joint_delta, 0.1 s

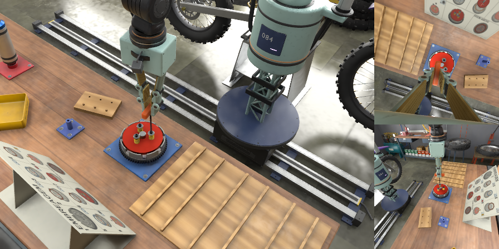R joints 2 46 84 0 51 166, 915 -22 214, 0 0 -100, 21 -98 0, 16. Torso joints 167. Base. Camera 1454 472 960, -55 -37 -75, -61 79 6

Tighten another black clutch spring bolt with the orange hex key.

R500498498500505415485 B500500500
